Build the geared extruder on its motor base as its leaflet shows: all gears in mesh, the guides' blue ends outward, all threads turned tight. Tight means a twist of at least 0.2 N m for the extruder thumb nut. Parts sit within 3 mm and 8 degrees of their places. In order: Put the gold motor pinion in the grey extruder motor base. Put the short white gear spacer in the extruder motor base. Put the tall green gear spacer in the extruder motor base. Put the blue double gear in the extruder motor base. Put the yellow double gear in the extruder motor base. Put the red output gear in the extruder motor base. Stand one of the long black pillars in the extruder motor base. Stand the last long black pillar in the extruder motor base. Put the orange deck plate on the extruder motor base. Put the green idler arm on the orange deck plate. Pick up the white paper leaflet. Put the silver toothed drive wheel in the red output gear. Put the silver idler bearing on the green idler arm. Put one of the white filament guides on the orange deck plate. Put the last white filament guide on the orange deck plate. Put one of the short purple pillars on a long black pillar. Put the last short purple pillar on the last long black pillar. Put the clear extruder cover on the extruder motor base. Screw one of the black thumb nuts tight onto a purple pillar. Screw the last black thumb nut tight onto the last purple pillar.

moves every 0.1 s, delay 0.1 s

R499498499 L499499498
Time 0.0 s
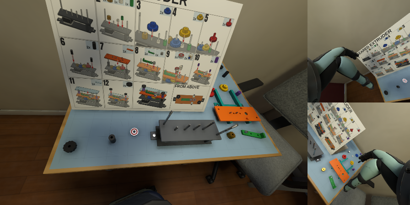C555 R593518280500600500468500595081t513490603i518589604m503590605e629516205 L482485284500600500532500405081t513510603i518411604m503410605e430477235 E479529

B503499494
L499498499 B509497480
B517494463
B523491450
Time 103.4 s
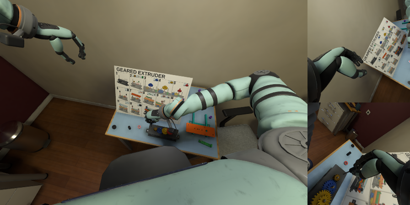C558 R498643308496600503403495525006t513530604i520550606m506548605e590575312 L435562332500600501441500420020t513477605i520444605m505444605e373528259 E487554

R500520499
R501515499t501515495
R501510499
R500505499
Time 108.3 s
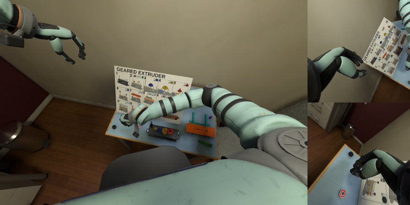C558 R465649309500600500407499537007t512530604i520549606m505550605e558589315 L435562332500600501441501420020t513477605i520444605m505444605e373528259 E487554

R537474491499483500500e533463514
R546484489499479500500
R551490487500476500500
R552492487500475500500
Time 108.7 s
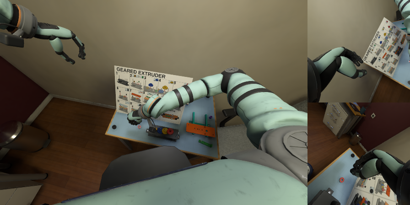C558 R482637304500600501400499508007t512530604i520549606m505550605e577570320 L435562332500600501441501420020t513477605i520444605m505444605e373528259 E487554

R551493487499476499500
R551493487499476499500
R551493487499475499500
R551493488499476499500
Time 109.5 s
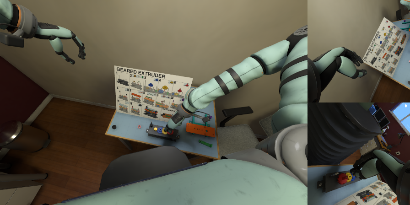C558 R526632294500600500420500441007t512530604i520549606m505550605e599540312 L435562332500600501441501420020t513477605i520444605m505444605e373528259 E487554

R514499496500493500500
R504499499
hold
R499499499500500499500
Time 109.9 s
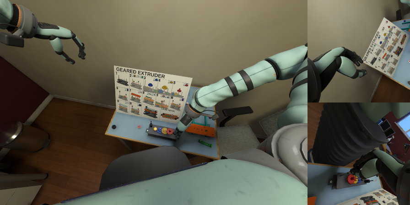C558 R531632292499600500425499433007t512530604i520549606m505550605e602540310 L435562332500600501441500420020t513477605i520444605m505444605e373528259 E487554

R500499499
hold
hold
R501501499
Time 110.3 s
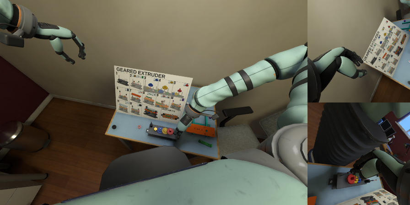C558 R531632292500600500426500433007t512530604i520549606m505550605e602540310 L435562332500600501441500420020t513477605i520444605m505444605e373528259 E487554

R501502499
R500503499
R500504499
R500504499
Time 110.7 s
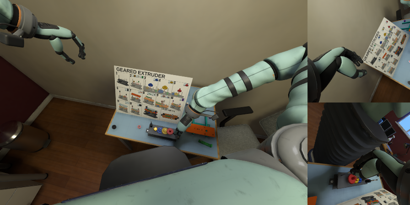C558 R531633292500600500425500433007t512530604i520549606m505550605e601541310 L435562332500600501441500420020t513477605i520444605m505444605e373528259 E487554

R500504499
R500502499
R500500499
hold
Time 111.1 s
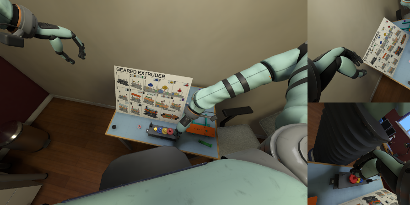C558 R531635292500600500425500433007t512530604i520549606m505550605e601543311 L435562332500600501441500420020t513477605i520444605m505444605e373528259 E487554

hold
R500507499
R500516499
R500520499
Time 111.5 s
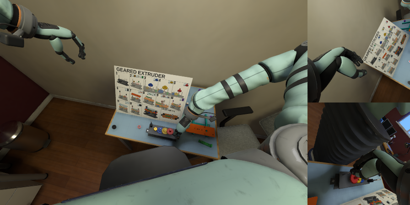C558 R531638292500600500426500433007t512530604i520549606m505550605e600544311 L435562332500600501441500420020t513477605i520444605m505444605e373528259 E487554

R501521499e493515505
R501521499e494515504
R500520499e494516503
R500515499e495513502
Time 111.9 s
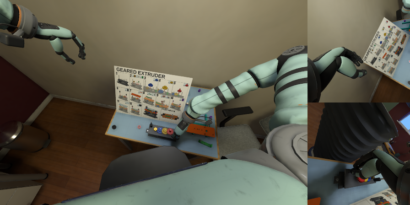C558 R531648292500600500426500433007t512530604i520548606m505550605e598551313 L435562332500600501441500420020t513477605i520444605m505444605e373528259 E487554

R500510499e497510501
R500505499e498505501
hold
hold
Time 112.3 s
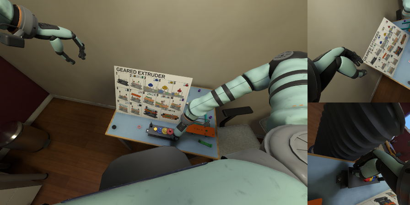C558 R531652293500600500425500433007t512530604i520548606m505550605e596555314 L435562332500600501441500420020t513477605i520444605m505444605e373528259 E487554

hold
Rt501508497i499495498m500496498
R500500499t500501500i500500501m500499500
R500499499t500499500i500501500m500501500
Rt500499500i500502500m500502500
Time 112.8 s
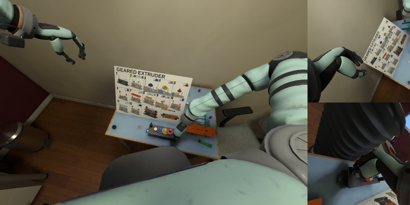C558 R531652293500600500425500433009t512528605i521549606m505550605e596555314 L435562332500600501441500420020t513477605i520444605m505444605e373528259 E487554

Rt500498500i500502499m500503500
R500497499t500498500i500503500m500503500
R500487499t500492500i499510500m500509500
R501477499t501488500i499514500m500513500
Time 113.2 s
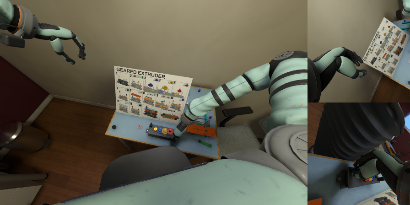C558 R531651292500600500425500433014t512526605i520552606m505553605e596555314 L435562332500600501441500420020t513477605i520444605m505444605e373528259 E487554

R501471499t501483500i500517500m500517500
R502469499500499500500t501482500i500517500m500518500
R506472500500497500500t500481500i500518500m500518500
R511478503500494500500i500513499
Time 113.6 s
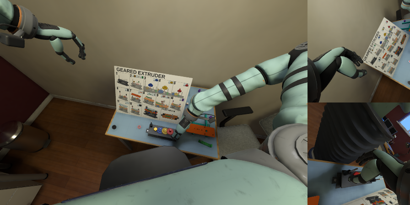C558 R532639293500600500426500432051t513508605i520571606m505572606e600546312 L435562332500600501441500420020t513477605i520444605m505444605e373528259 E487554

R519487505499491500500
R525498507499489500500e510496491
R529511509500487500500
R531521510500486499500
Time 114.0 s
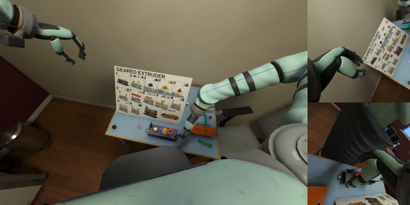C558 R541636296499600500437499422071t513497605i520581605m505582606e606542307 L435562332500600501441500420020t513477605i520444605m505444605e373528259 E487554

R531525509500486499500
R530525509501486500500
R531525509501486499500
R531525509501486499500e495514504
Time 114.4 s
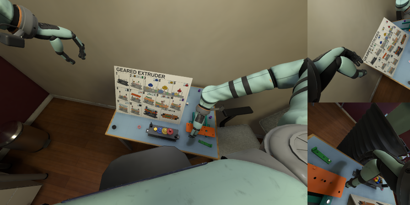C558 R555647300499600500455499411072t513497605i520582605m505582606e607548305 L435562332500600501441500420020t513477605i520444605m505444605e373528259 E487554

R528523509501487499500
R526521508501488499500
R522517506500490499500
R517513505500492500500
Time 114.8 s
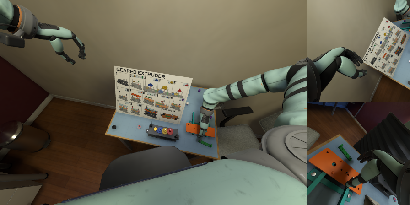C558 R567658304500600500474500404072t513497605i520582605m505582606e606554306 L435562332500600501441500420020t513477605i520444605m505444605e373528259 E487554

R509507503
R502501500501499499500
R500498499
hold
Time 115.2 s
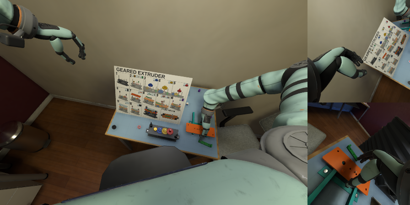C558 R571661305500600500479500402072t513497605i520582605m505582606e605557306 L435562332500600501441500420020t513477605i520444605m505444605e373528259 E487554

hold
hold
R500504499t500503500i500494501m500496500
R500509499
R499510499i500495500m500496500
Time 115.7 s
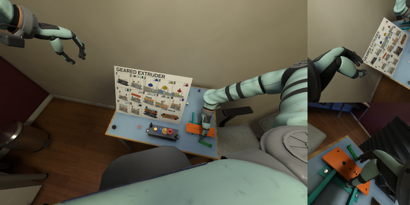C558 R571662305500600500479500402071t513498605i520581605m505581606e605557306 L435562332500600501441500420020t513477605i520444605m505444605e373528259 E487554

R499508499t500503500i500497500m500495500
R500504499i500497500m500495500
Rt500503500i500496500m500495500
Rm500495500
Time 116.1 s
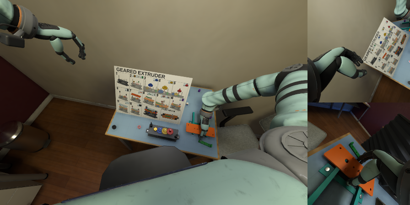C558 R571666305500600500479500402061t513502605i520575606m505575606e604560306 L435562332500600501441500420020t513477605i520444605m505444605e373528259 E487554

Rt500502500i500497500m500495500
Rt500502500i500496500m500495500
Rt500498500i500496500m500500499
Ri500500499
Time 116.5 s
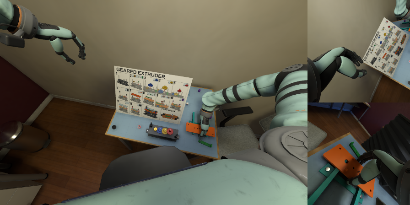C558 R571666305500600500479500402056t513502605i520571606m505570606e604560307 L435562332500600501441500420020t513477605i520444605m505444605e373528259 E487554

Rt500510500i500498500m500495499
Rt501522499i499493500m500490499
Rt501529497i499487499m500486497
R500496499m500486497
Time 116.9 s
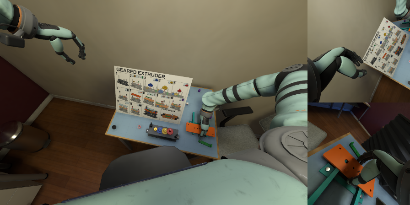C558 R571666305500600500479500402053t513505605i520570606m505570605e604560307 L435562332500600501441500420020t513477605i520444605m505444605e373528259 E487554

R500486499t501527496i499485498m500485496
R498474499e505480499
R494465498i499486498m499485497e505474499
R489460497
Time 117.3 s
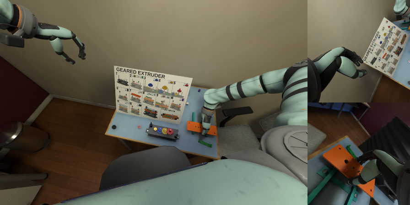C558 R570658305500600500479500402052t513504605i520569605m506569605e606555306 L435562332500600500441500420020t513477605i520444605m505444605e373528259 E487554

R479461497
R470465496
R462471495
R456477495e480494517
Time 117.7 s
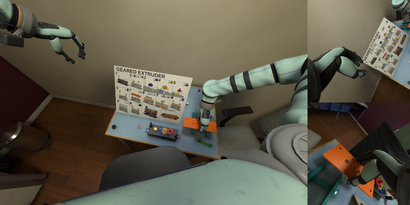C558 R557640304500600501479501402052t513504605i520569605m505569605e605544307 L435562332500600501441500420020t513477605i520444605m505444605e373528259 E487554

R454481494e475496520
R453485494e471499521
R451491494e467503522
R451495494e464507521
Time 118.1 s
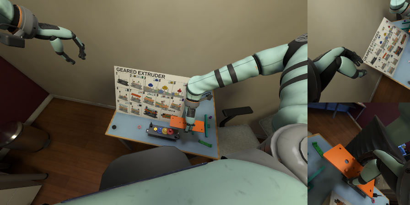C558 R536635302501600500479500402052t513504605i520569605m505569605e592544317 L435562332500600501441500420020t513477605i520444605m505444605e373528259 E487554

R452499494e462510519
R454502494e462512516
R463504495500501501500e469511511
R476504496e477507507
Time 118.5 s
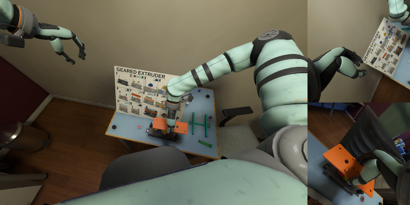C558 R519635300501600500479500402052t513504605i520569605m505569605e579547323 L435562332500600500441500420020t513477605i520444605m505444605e373528259 E487554

R488502498e489504503
hold
R501499499
hold
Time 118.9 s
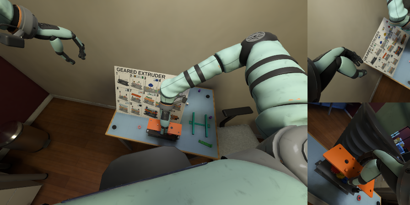C558 R514637299500600500478500402052t513504605i520569605m505569605e573549325 L435562332500600501441501420020t513477605i520444605m505444605e373528259 E487554

hold
hold
R501500499
R501501499500500501500
R501502499500500502500
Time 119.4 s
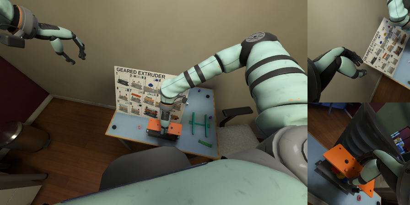C558 R514637299500600500478500402052t513504605i520569605m505569605e574550324 L435562332500600501441500420020t513477605i520444605m505444605e373528259 E487554

R501504499
R501504500
R501504500
R500503499
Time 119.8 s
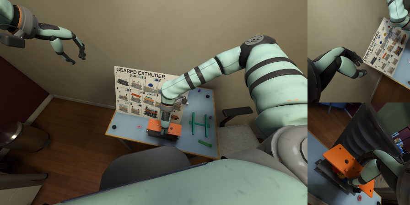C558 R514639300499600500478500402052t513504605i520569605m505569605e574551324 L435562332500600501441500420020t513477605i520444605m505444605e373528259 E487554

R500501498
hold
hold
hold
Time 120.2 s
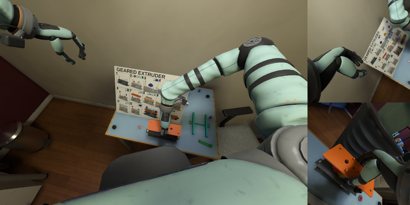C558 R514640299499600500478500402052t513504605i520569605m505569605e574552324 L435562332500600501441500420020t513477605i520444605m505444605e373528259 E487554

R501500499
R501503500
R500504500
R500504499
R501504499
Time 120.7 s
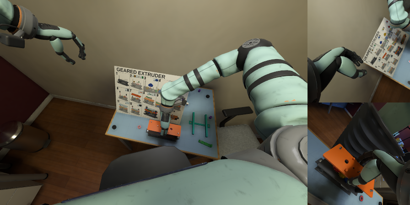C558 R514642300499600500478500402052t513504605i520569605m505569605e573553324 L435562332500600501441500420020t513477605i520444605m505444605e373528259 E487554

R501504499
R500504499
R500504499
R501504499
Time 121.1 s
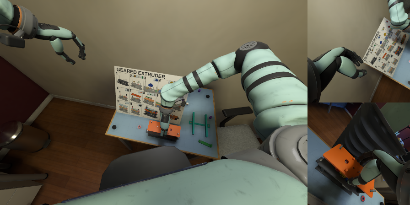C558 R514644299499600500478499402052t513504605i520569605m505569605e573555324 L435562332500600501441500420020t513477605i520444605m505444605e373528259 E487554

R501505499
R500505499
R500504499
R501503499
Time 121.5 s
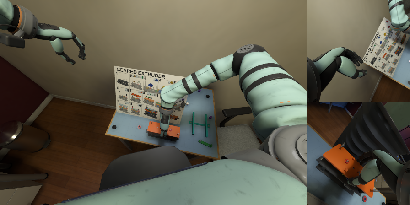C558 R514647299499600500478500402052t513504605i520569605m505569605e573558324 L435562332500600501441500420020t513477605i520444605m505444605e373528259 E487554

R501504499t502529496
hold
R500500499
hold
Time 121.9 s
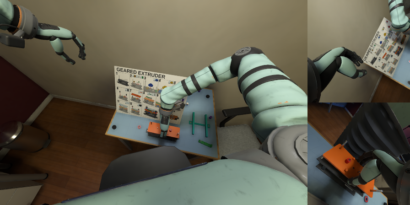C558 R514649299499600500478500402052t513504605i520569605m505569605e572559324 L435562332500600501441500420020t513477605i520444605m505444605e373528259 E487554

hold
Rt502527497i499488499m500486497
R501499499t501513500i499494500m500493499
R501500499t500499500i500501500m499500500
Rm500501500
R500498499t500499500i500502500m500502500
Rt500499500i500502500m500502500
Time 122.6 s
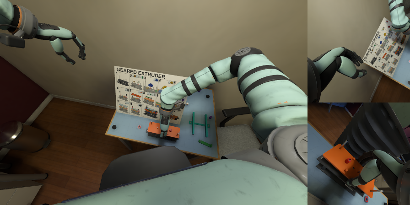C558 R514649299499600500478500402056t513501605i520570605m505570605e572559324 L435562332500600501441500420020t513477605i520444605m505444605e373528259 E487554

Rt500497500i500503500m500503500
Rt500496500i500507500m500507500
Rt500498500
Rt500501500
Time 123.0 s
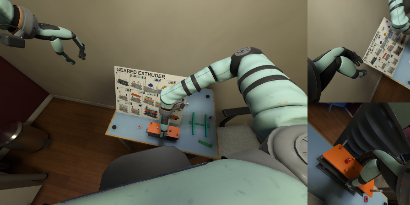C558 R514649299499600500478500402064t513498605i520575606m505575605e572559324 L435562332500600501441500420020t513477605i520444605m505444605e373528259 E487554

R501497499
R504491499500502500500t500502500
R507484498500506500500
R511483497500512499500e518483497
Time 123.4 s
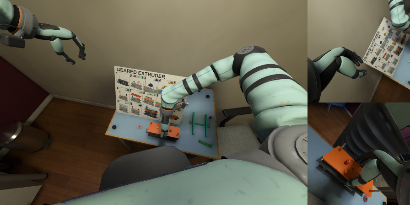C558 R515646299499600500474500403065t513500605i520578605m505578605e576556323 L435562332500600501441500420020t513477605i520444605m505444605e373528259 E487554

R515485496500515499500e522483495
R515488496500513499500
R511491497500510499500
R505495498499506500500
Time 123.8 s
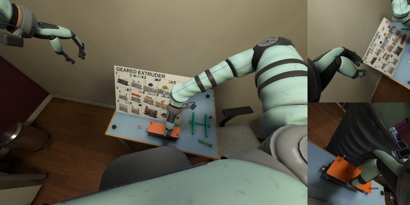C558 R520640298500600501457501410065t513500605i520578605m505578605e582550321 L435561332500600501441500420020t513477605i520444605m505444605e373528259 E487554

hold
R500499500500500500500
hold
R501499499
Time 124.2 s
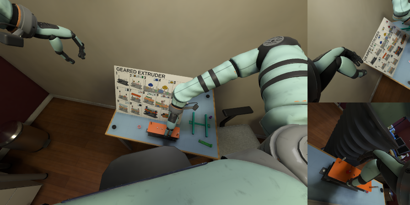C558 R521640298500600500454500411065t513500605i520578605m505578605e585550320 L435562332500600501441500420020t513477605i520444605m505444605e373528259 E487554

Rt500499500i499502500m500496499
Rt500496500i497506500m499478492
Rt500492499i494509499m499465478
Rt500491499i494509499m500466465
Rt500493499m501479465
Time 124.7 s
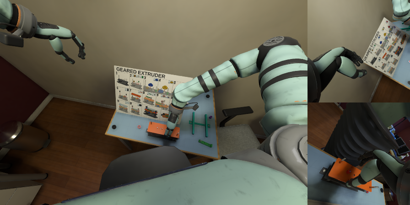C558 R521640298500600500454500411060t513495604i516585605m503551592e585550320 L435562332500600501441500420020t513477605i520444605m505444605e373528259 E487554

Ri498502499
hold
hold
R507494495500507500500t500502501i499497501
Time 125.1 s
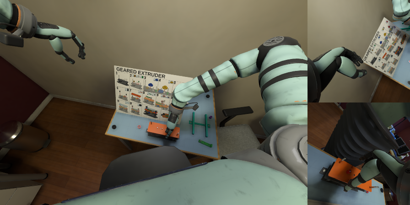C558 R521640298500600500454500411059t513490603i513587605m505537564e585550320 L435562332500600501441500420020t513477605i520444605m505444605e373528259 E487554

R514491491500516500500t500507501i499493498
R522497487500526500500t500510498i500488491
R529506484500533500500t500512494i500489489e536493477
R531509483500536500500i500490487e536493474
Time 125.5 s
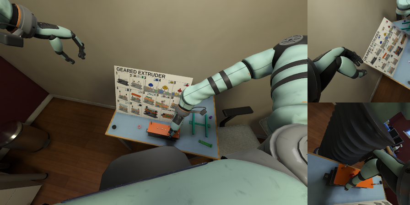C558 R527638294500600500434500424050t512494604i512578604m505537563e595547315 L435562332500600500441501420020t513477605i520444605m505444605e373528259 E487554

R530508482500536501500i501491493e542504463
R527508482499534501500t497499492i501490496e549514451
R526508483500533501500i501491499
R525508487501530500500t499499488i501495500
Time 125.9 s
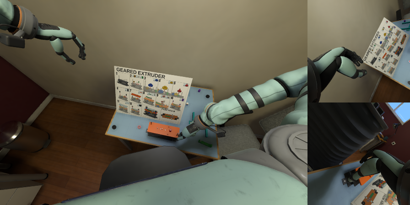C558 R541644286499600499403499476029t514508602i514564591m505537563e618551291 L435562332500600500441500420020t513477605i520444605m505444605e373528259 E487554

R523507489501527500500t500505491i501497500
R520507490500527500500t501510494i500499500
R519507492500527500500t501510497
R518507493501528500500t500503500i500498500e514507454
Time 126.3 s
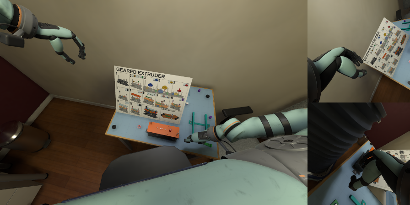C558 R550647282499600499401499514024t513512592i514560591m505537563e626554274 L435562332500600501441500420020t513477605i520444605m505444605e372528259 E487554

R518508494501530500500t499497500i500499500e510511452
R518509496501533501500t500502500e507517443
R520509498501537500500i500501500e503520437
R520509501501538499500e497523438
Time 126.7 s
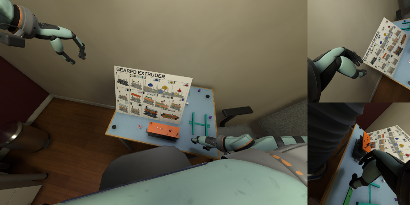C558 R559651280498600500421498562020t513515591i514559591m505537563e631560246 L435562332500600500441500420020t513477605i520444605m505444605e373528259 E487554

R518510503502538499500t500501499i500499499e490528440
R516510505502538499500t501505498i501493498m500500498e484531444
R515510506501538500500t500500499i500499500m500500499e478534449
R514510507501538500500t500501500i499502501e472537453
